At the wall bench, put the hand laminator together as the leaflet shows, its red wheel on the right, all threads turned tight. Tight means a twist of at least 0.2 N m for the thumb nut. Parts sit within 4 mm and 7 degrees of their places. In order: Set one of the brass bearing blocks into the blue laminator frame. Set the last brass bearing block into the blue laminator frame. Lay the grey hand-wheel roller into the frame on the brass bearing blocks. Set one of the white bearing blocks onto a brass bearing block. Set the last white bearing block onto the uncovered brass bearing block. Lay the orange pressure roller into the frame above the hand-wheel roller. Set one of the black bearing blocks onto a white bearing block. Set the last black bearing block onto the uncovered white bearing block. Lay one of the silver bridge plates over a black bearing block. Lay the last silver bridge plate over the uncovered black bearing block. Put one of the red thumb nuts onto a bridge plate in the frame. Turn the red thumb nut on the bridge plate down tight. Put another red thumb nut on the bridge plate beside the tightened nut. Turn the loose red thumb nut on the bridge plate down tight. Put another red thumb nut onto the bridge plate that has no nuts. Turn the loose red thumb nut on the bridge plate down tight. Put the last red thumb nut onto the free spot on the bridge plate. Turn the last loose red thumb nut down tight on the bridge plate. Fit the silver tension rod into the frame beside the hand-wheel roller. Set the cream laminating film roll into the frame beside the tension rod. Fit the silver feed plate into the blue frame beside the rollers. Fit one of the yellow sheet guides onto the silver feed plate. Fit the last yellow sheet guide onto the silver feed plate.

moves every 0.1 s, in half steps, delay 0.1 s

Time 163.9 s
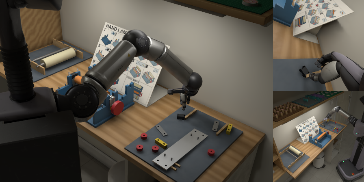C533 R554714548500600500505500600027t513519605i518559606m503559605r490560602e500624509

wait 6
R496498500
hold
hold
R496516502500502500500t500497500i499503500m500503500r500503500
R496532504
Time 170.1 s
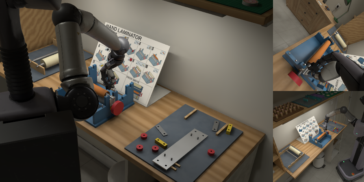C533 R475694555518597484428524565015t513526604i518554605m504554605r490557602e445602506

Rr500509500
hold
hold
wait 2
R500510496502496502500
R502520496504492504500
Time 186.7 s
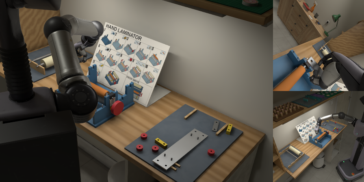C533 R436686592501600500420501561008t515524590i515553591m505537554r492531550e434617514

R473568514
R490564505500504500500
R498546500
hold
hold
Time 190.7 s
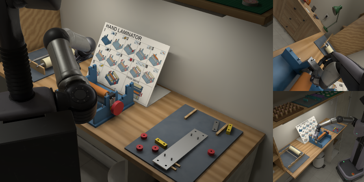C533 R430705596500600500425500566008t515524590i515553591m505537554r492531550e432628519

Rt500503499i500497499
Rt501500500i500499500
Rt500498500i500502500
Rt500497501i500503500
Rt499496500i499504500
Rt499494500i499507500m500500502r500501501
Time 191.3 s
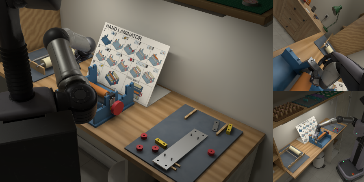C533 R430705596500600500425500566011t515523590i515555592m505537554r492531550e432628519

R500498498m500500505r500501503
Rm500499506r500502503
Rm500500505r500502503
Rm500500504r500501502
Rr500501502
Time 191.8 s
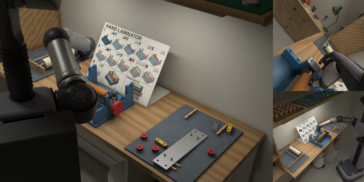C533 R430705596500600500425500566020t514517590i514562592m505536560r492533554e432628519

hold
hold
R498496498
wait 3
R500476498
R502452496
R515418493500506500500
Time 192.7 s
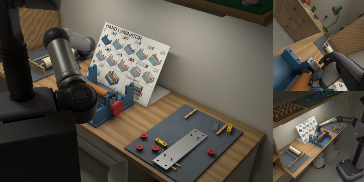C533 R429704596500600500425500566020t514517590i514562592m505536562r492534555e432628519

R537400485500512500500
R574412472500526500500
R607444462500538500500
R633478454500546500500
R645498451500550500500
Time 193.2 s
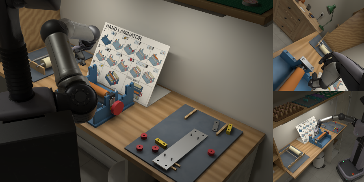C533 R438689593500600500432500573020t514517590i514562592m505536562r492534555e432618514

R648506448500552498500
R648510448500554498500
R648510448500554498500
R648512448500554500500
R648512448500552500500
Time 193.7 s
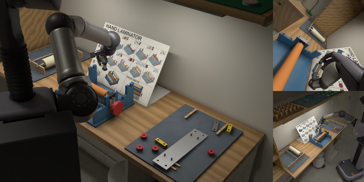C533 R467690584500600500461500592020t514517590i514562592m505536562r492534555e438612512

R648512448500552500500
R646510449500552498500
R639510451498550498500
R615508459500542498500
R588506467500532500500
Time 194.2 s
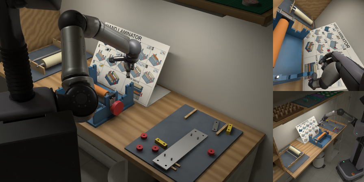C533 R496693574500600500495500600020t514517590i514562592m505536562r492534555e448610514

R555504480
hold
R510500495500504498500
R500498498
hold
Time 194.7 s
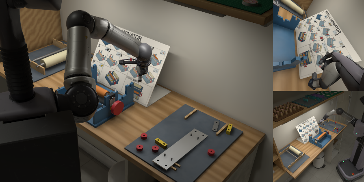C533 R508694570500600500509500600020t514517590i514562592m505536562r492534555e453611515

R498498498500500500500
R498498498
B497493493
B492480482
B486466469
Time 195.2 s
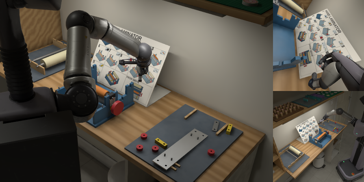C533 R508694570500600500510500599020t514517590i514562592m505536562r492534555e454611515

B480454460
B476447452
B475443449
B475444449
B477449453
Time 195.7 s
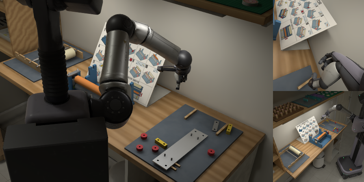C533 R554694553500600500525500597020t514517590i514562592m505536562r492534555e491611507

B481458461
B487470472
B493484485
hold
hold
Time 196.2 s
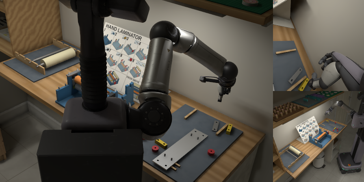C533 R589694534500600500536500593020t514517590i514562592m505536562r492534555e521611496

hold
hold
hold
hold
hold
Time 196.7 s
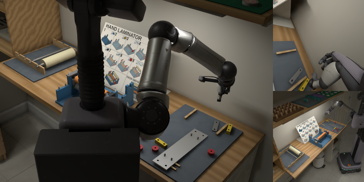C533 R588694534500600500536500593020t514517590i514562592m505536562r492534555e521611496

hold
hold
hold
hold
Rt500498504i499503505
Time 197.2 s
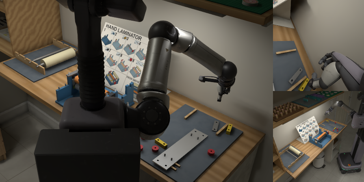C533 R588694534500600500536500593020t514517590i514562592m505536562r492534555e521611496

Rt500491511i498512512
Rt500481513i499522512
Rt500477509i500520507
Rt500481503
Rt499490499i501506499
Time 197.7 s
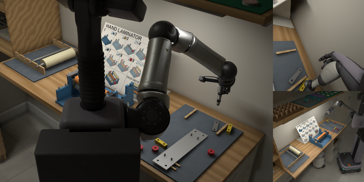C533 R588694534500600500536500593052t514496604i512585605m505536562r492534555e521611496

Rt499496499
hold
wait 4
R498514500t500502501i500498501
R500530500
R500556500
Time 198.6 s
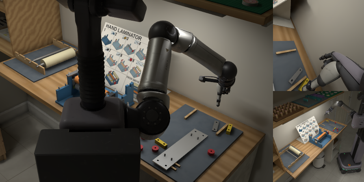C533 R588694534500600500536500593060t513490603i513589604m505536562r492534555e521611496

R502576502
R502590502
R502592502
R502580502
R500562502
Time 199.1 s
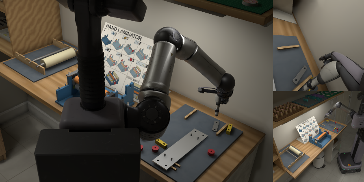C533 R589708535500600500536500593058t513492604i513587605m505536562r492534555e526618500

R500538500
hold
hold
R498500498
hold
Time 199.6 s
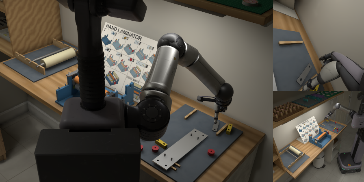C533 R589717535500600500536500593058t513492604i513587605m505536562r492534555e529624502

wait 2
R500516498
R500534498500498500500
R500550498
R500554498500498500500
R500550498500498500500
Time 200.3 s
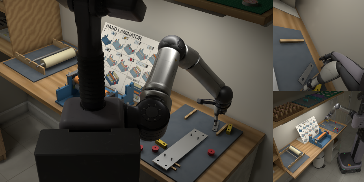C533 R589721535500600500536500593058t513492604i513587605m505536562r492534555e530626503

R500544498
R498530498
hold
hold
hold
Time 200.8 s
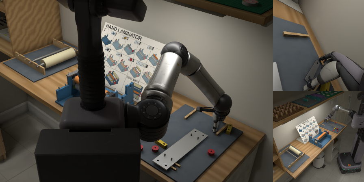C533 R590729535500600500535500594058t513492604i513587605m505536562r492534555e533632504

hold
Rt500504501i500496501
Rt500511501i500488501
Rt500512500i500487500
Rt500510500i500490500
Rt500500501i500500501
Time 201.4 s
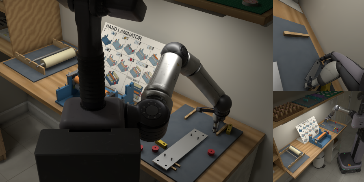C533 R589729535500600500535500594047t513498605i513579605m505536562r492534555e533632504

Rt500505502i500496502m500500499r500500499
Rt500510502i500490502m500500497r500500497
hold
Rm500500497
Rm500500497r500500498
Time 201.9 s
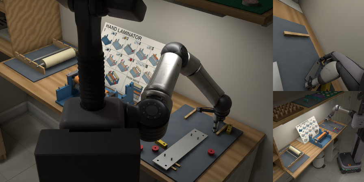C533 R589729535500600500535500594047t513499605i512579606m505536559r492534553e533632504

Ri501490501r500500498
Rm500500497r500500498
hold
Rm500500498r500500498
Rm500500498
hold
R488498501m500501498r500501498
R480498506
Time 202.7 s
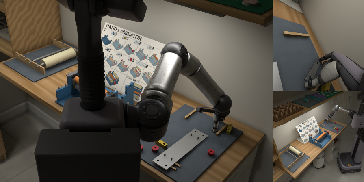C533 R589729535500600500535500594047t513499605i513579606m505537554r492534549e533632504

R471498508
R471498508
R476498506r500501499
hold
hold
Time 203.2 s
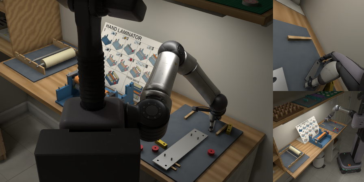C533 R585729537500600500535500594047t513499605i513579606m505538553r492535547e530631505

hold
hold
Rt500505501i500495501
Rt500501500i500499500
Rt500499500i500502500
Rt500498500
Rt500499500
hold
Rt500501500
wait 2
R498486500
R498474500
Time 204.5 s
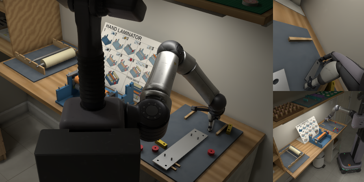C533 R585729537500600500535500594050t512497605i513581606m505538553r492536547e529631505

R500464500
R500464498t500499500i500502500m500499503r500499503e490478495
R498472498t500498499i500503499m500499506r500498505
Rt500497499i500503499m500499506r500498506
Ri500503499m500500505r500499505
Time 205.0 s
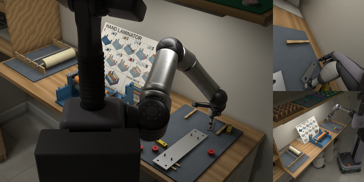C533 R585724537500600500535500594051t512496605i513582606m505537554r492535548e528628504

Rt500498500m500500504r500500504
hold
Rt500499500m500500502
hold
Ri500504499
Rt500499500i500505499
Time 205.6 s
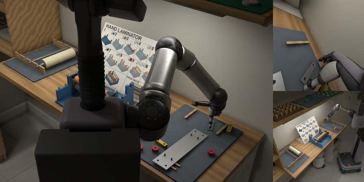C533 R585723537500600500535500594054t512493604i513582606m505536562r492534555e528627504

Rt500497499i500506498
hold
Rt500497499
hold
hold
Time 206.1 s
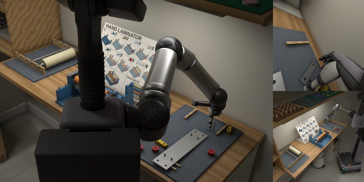C533 R585723537500600500535500594059t512490603i513586605m505536562r492534555e528627504

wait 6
R498494498500486500500t501509500i500493499
R498488498500472500500t501514496i500488492
R500478500500450500500t500516490i500487490
R500472500500434500500t500513487i500490487
R498468500500424500500t500511490i501490492
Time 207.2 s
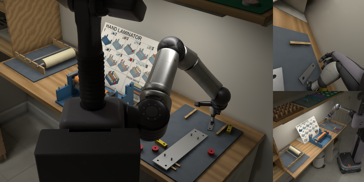C533 R585721537500600500519500598037t513505598i513573597m505536562r492534555e530627503

R498468498500418500500t501511495i501490496
R498468498500416500500t500504499i501496499
R498468498500416500500t500503499i500498500
R498468498500416500500t500505499i501494499
R500468498500418500500t501514496i502485495m500500498r500500498
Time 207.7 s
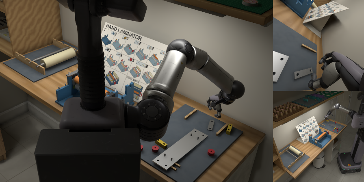C533 R585715537500600500465500594022t513515591i514563591m505536562r492534555e537628501

R498466498500418502500t500501500i500498500m500500501r500500501
R498468498500418502500t501507498i501494498m500500499r500500499
R498474498500416500500t500494502i499508503m500500501r500500501
R498484498500420500500
R498512498500432500500i499506502
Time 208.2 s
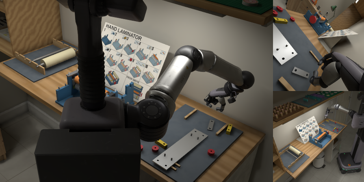C533 R585710537500600500421500561012t514522590i515557590m505536562r492534555e543633500

R498540498500448500500
R498558498500466500500t500499500
R500560498
R498542498
R498524498
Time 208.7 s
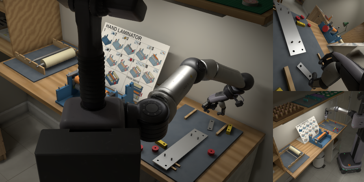C533 R585718537500600500406500535018t514518591i514561592m505536562r492534555e548644499

hold
hold
hold
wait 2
R498518498
R498540498
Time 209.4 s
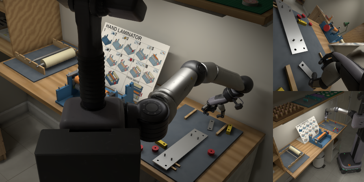C533 R585720537500600500406500535018t514518591i514561592m505536562r492534555e549647499

R498560498
R498564498
R498556496
R496540498500500500500
R498522498
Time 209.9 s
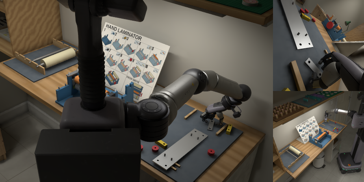C533 R585731537500600500406500535018t514518591i514561592m505536562r492534555e551654498

R498510498
hold
hold
hold
Rt500505500i500496501
hold
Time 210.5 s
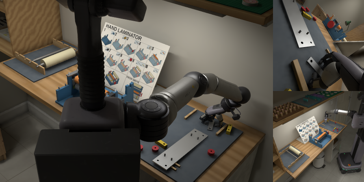C533 R584733537500600500406500535018t514518591i514561591m505536562r492534555e551657498

Ri500495501
Ri501495500
Rt501502500i501495500
Ri501495501
Rt500502500i500496501
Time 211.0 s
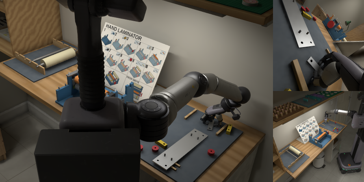C533 R584733538500600500406500535010t514523590i515554591m505536562r492534555e551657498

Rt500499500i500499500
Rt500503498i500498498m500500499r500500499
Rt501506497i501495497m500500497r500500497
hold
Rt501506498i501493498m500500497
Rt500506498m500500497r500500498
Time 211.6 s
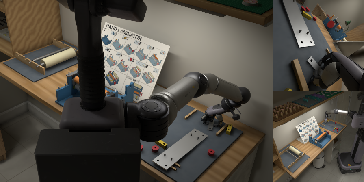C533 R585733538500600500406500535008t515524590i515553591m505536559r492534552e551657498

Rr500500498
Rm500500497r500500498
hold
Rm500500498r500500498
Rr500498499
Rm500500499
hold
Rr500499501
